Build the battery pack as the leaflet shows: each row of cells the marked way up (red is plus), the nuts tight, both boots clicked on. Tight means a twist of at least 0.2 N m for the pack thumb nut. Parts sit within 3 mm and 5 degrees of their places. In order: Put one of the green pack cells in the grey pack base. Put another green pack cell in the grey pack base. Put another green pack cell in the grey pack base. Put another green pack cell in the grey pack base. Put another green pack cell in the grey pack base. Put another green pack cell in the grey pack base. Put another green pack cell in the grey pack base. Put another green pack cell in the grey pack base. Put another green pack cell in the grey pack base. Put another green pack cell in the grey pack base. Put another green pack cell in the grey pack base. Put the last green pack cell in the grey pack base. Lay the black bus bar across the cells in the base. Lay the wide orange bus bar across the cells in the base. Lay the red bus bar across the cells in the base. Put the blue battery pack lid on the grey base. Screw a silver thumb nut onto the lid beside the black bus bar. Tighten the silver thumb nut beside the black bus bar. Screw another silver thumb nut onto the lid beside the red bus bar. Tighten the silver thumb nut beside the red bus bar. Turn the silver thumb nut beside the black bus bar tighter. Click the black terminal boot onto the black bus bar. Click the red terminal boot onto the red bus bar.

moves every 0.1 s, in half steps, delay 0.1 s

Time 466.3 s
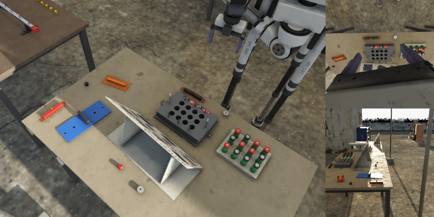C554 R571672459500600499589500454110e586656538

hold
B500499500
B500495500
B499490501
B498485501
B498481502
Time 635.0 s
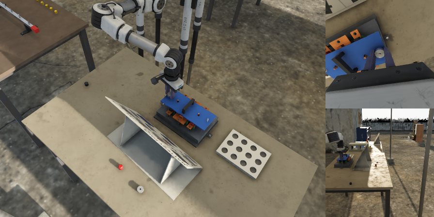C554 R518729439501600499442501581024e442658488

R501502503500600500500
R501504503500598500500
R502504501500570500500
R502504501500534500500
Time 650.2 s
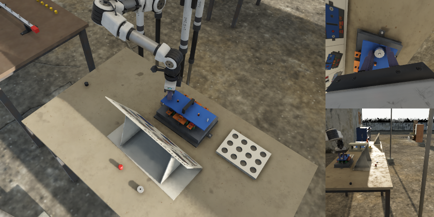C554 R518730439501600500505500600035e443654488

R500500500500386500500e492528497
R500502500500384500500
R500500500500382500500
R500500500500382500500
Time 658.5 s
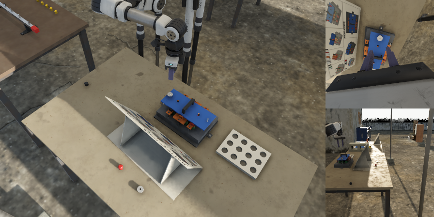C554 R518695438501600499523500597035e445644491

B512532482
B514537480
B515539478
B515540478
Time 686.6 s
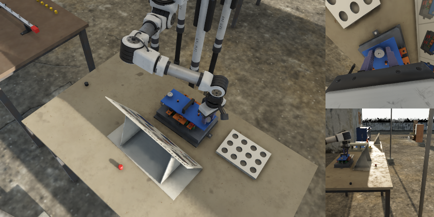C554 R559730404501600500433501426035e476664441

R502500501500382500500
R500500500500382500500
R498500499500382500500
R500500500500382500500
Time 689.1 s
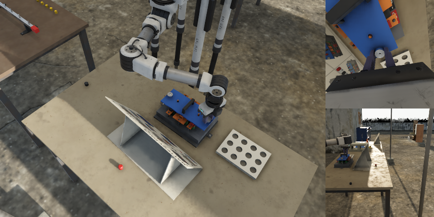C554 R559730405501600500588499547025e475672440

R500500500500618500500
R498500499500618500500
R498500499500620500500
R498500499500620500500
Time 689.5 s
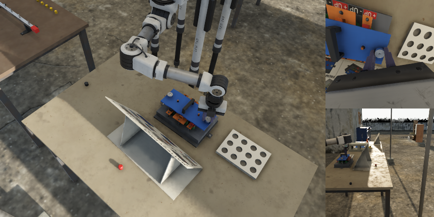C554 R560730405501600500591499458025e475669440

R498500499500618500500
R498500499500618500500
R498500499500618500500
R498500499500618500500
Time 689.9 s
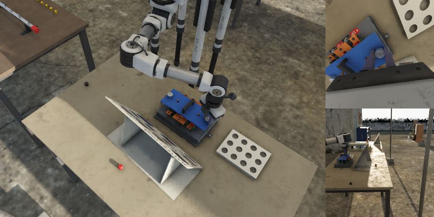C554 R560730404501600500530499405025e476666440

R497500501500618500500
R497500501500620500500
R497500501502620501500e502490501
R497500501502618501500
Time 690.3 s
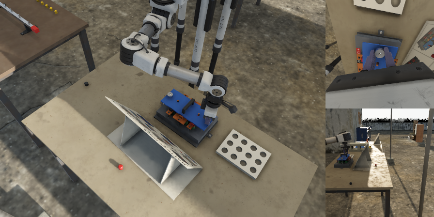C554 R560730404501600499450500413025e476664441

R497500501502618501500
R497500501500618500500
R497500501500618500500
R497500501500618500500
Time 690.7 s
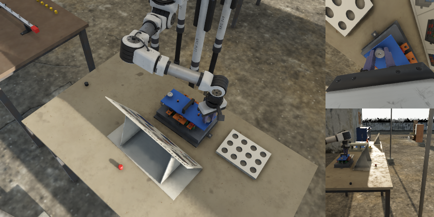C554 R560730404501600499403501478025e476660441

R499500502502620501500
R499500502502620501500
R499500502500618500500
R499500502500618500500
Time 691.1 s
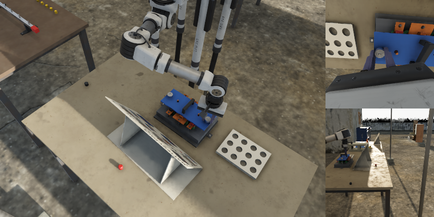C554 R560730404501600500418501557025e478656442

R499500502500618500515
R499500502500618500510
R499500502500612500500
R498500499500576500500
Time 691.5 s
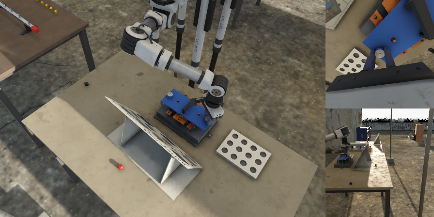C554 R559730404501600500486501599028e479651443

R500500500501534498500
R501500498501500498500
R500500500500474500500
R500500500499436502500
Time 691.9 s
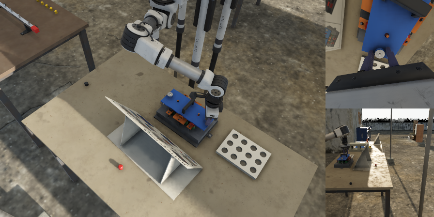C554 R559730404501600500507500600035e479650443

R500500500500404500500
R500500500500386500500
R500500500500382500500
R502500501500382500500
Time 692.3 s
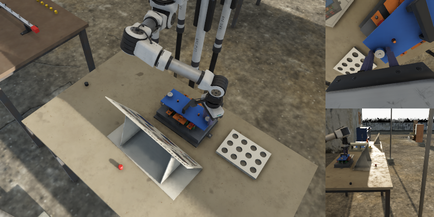C554 R559730404501600500444501583035e478655442

R500500500500382500500
R500500500500382500500
R500500500500382500500
R500500500498384499500
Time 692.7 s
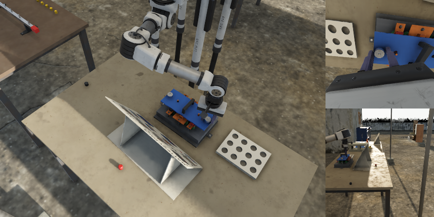C554 R559730404501600500401501515035e477659441

R500502500500384500500
R500500500500382500500
R501500498500382500500
R500500500500382500500
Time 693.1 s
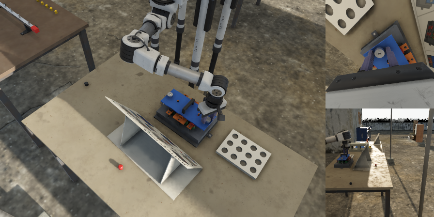C554 R559730404501600500422501438035e476663441

R500500500500382500500
R500500500500382500500
R500500500500382500500
R500500500500382500500
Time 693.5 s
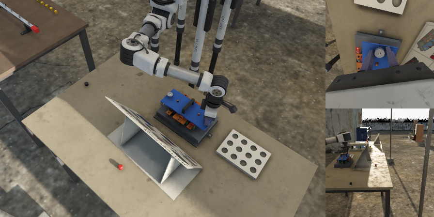C554 R559730404500600500482500402035e476665440

R500500500500382500500
R500500500500382500500
R500500500500382500500
R500500500500382500500
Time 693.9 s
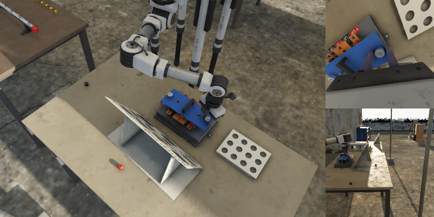C554 R559730404500600500560499420035e476668440

R500500500500382500500e496520499
R500500500500382500500
R500500500500382500500
R502500501500382500500
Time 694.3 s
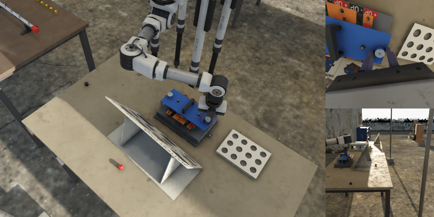C554 R559730404501600500600499500035e475671440

R502500501500384500465
R500500500500382500500
R500500500500390500500
R500500500500428500500
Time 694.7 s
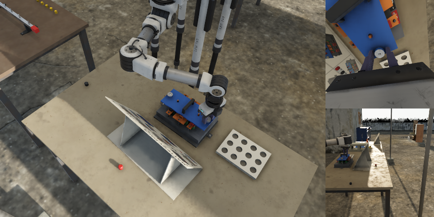C554 R559730404501600500568499573025e475673440

R500500500500470500500
hold
hold
hold
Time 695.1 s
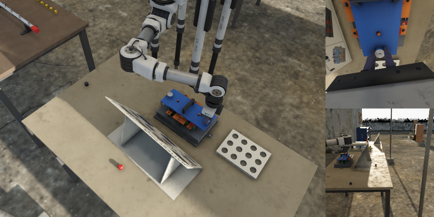C554 R559730404501600500551499586024e475673440

hold
R500500500500546500500
R500500500500592500500
R500500500500618500500
R500500500500620500500
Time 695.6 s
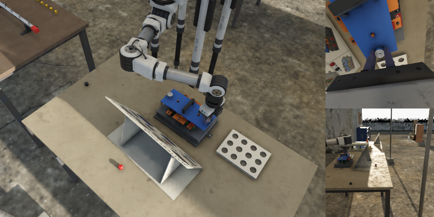C554 R559730404501600500586499551024e475672440

R500500500502620501500
R500500500502620501500
R500500500500620500500e500498500
R500500500500618500500
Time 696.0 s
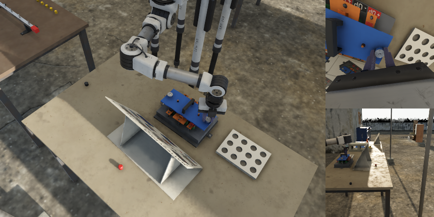C554 R559730404501600500598499480024e475670440

R498500499500618500500
R498500499500620500500
R498500499500620500500
R498500499500620500500
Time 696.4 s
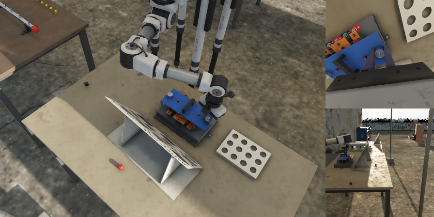C554 R560730404501600500552499414024e475669440

R500500500500620500500
R498500499500620500500
R497500501500620500500
R497500501500620500500
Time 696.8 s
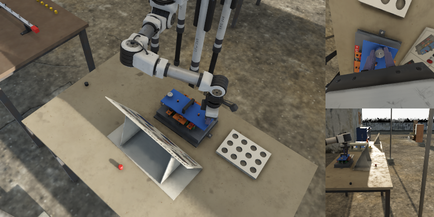C554 R560730404501600499461500408024e476665440

R497500501501618498500
R499500502501618498500
R499500502500620500500
R499500502502620501500
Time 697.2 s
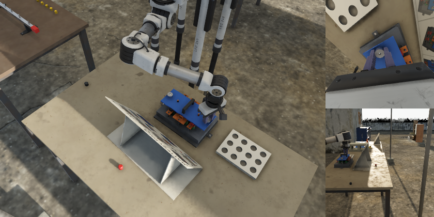C554 R560730404501600499406501466024e476662441

R497500501503620499500
R497500501501620498500
R497500501500620500500
R499500502500618500500
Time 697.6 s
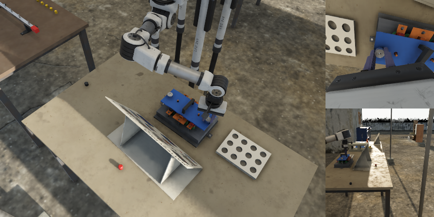C554 R560730404501600500412501547024e477658442

R499500502500618500500
R497500501502620501515
R497500501502620501511
R497500501500612500500
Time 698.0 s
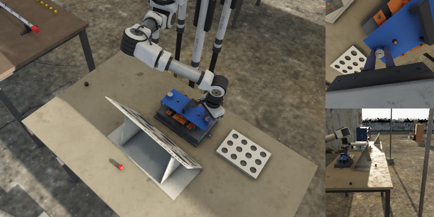C554 R560730404501600500475500597024e479653442

R498500499500578500500
R500500500500536500500
R502502501502500501500
R502500501500474500500
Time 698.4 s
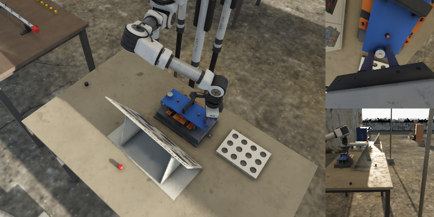C554 R559730404501600500509500600035e479651443

R502500501500436500500
R500500500500404500500
R500500500500386500500
R500500500500382500500
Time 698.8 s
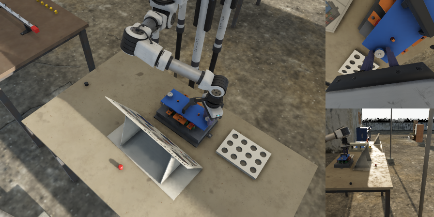C554 R559730404501600500462500593035e479653442

R500500500500382500500
R500500500500382500500
R500500500500382500500
R500500500500382500500
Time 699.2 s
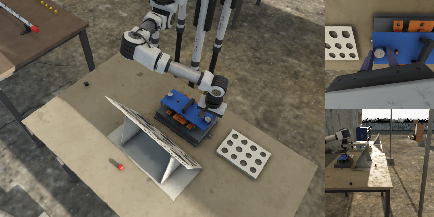C554 R559730404501600500403501525035e477659441

R500500500500382500500
R500502500500382500500
R500500500500382500500
R500500500500382500500
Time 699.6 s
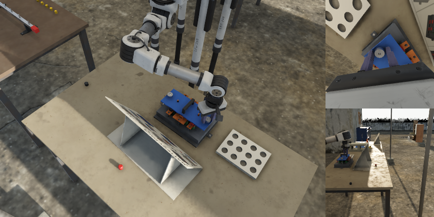C554 R559730404501600500416500446035e476663441

R500500500500382500500
R500500500500382500500
R500500500500382500500
R500500500500382500500
